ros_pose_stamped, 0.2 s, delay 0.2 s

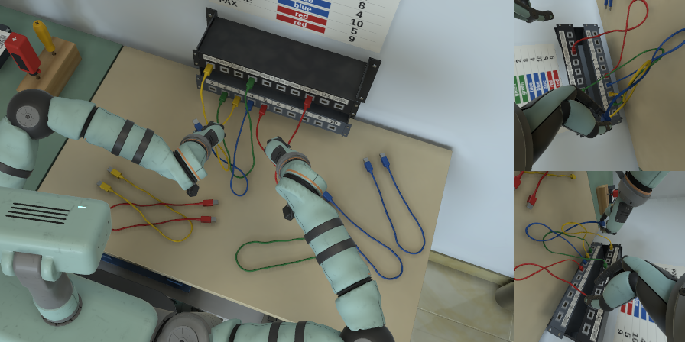R 532 -274 244, 63 -24 -74, 35 94 0, 14, tips 13 21 105, 13 58 106, 5 37 62. L 539 -66 192, 45 58 -68, -79 62 0, 5, tips 12 -26 104, 13 -50 106, 5 -38 54. Base. Camera 23 -345 1219, 41 11 -91, 33 -94 3
right_pose: {position: {x: 0.5323, y: -0.2737, z: 0.2442}, orientation: {x: 0.168, y: 0.918, z: -0.065, w: 0.354}}
right_gripper: {position: 0.0140}
right_thumb: {thumb_x: 0.0132, thumb_y: 0.0207, thumb_z: 0.1046}
right_index: {index_x: 0.0132, index_y: 0.0579, index_z: 0.1057}
right_middle: {middle_x: 0.0051, middle_y: 0.0367, middle_z: 0.0624}
left_pose: {position: {x: 0.5386, y: -0.0659, z: 0.1915}, orientation: {x: -0.400, y: 0.825, z: 0.174, w: 0.359}}
left_gripper: {position: 0.0048}
left_thumb: {thumb_x: 0.0125, thumb_y: -0.0263, thumb_z: 0.1045}
left_index: {index_x: 0.0131, index_y: -0.0496, index_z: 0.1056}
left_middle: {middle_x: 0.0053, middle_y: -0.0377, middle_z: 0.0536}
base: {forward: 0.0000, left: 0.0000, turn_left: 0.000}

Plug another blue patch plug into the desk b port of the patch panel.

right_pose: {position: {x: 0.5324, y: -0.2717, z: 0.2447}, orientation: {x: 0.168, y: 0.918, z: -0.064, w: 0.354}}
right_gripper: {position: 0.0137}
right_thumb: {thumb_x: 0.0139, thumb_y: 0.0200, thumb_z: 0.1045}
right_index: {index_x: 0.0131, index_y: 0.0577, index_z: 0.1056}
right_middle: {middle_x: 0.0051, middle_y: 0.0369, middle_z: 0.0620}
left_pose: {position: {x: 0.5387, y: -0.0640, z: 0.1915}, orientation: {x: -0.400, y: 0.825, z: 0.174, w: 0.359}}
left_gripper: {position: 0.0000}
left_thumb: {thumb_x: 0.0131, thumb_y: -0.0328, thumb_z: 0.1026}
left_index: {index_x: 0.0140, index_y: -0.0430, index_z: 0.1035}
left_middle: {middle_x: 0.0053, middle_y: -0.0377, middle_z: 0.0544}
base: {forward: 0.0000, left: -0.0062, turn_left: 0.000}
